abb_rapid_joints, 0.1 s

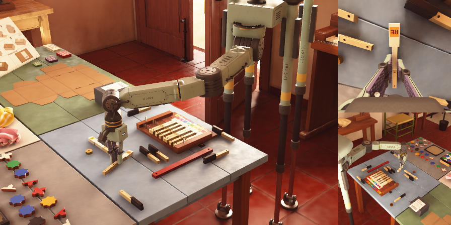R joints -6 87 95 59 90 85 -53, 828 -267 25, 0 0 -100, 1 100 0, 12. Torso joints 607. Base. Camera 2043 744 999, -76 -48 -45, -52 85 -3
MoveAbsJ [-5.6,87.1,94.6,59.0,90.1,84.8,-52.9], vmax, fine, tool0;
g_MoveTo 11.7;
Set_torso [607.4];
Set_base [0.0,0.0,0.0];

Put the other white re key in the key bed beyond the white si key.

MoveAbsJ [-6.3,88.4,94.0,60.4,89.5,85.9,-53.4], vmax, fine, tool0;
g_MoveTo 0.0;
Set_base [-0.3,0.0,0.0];
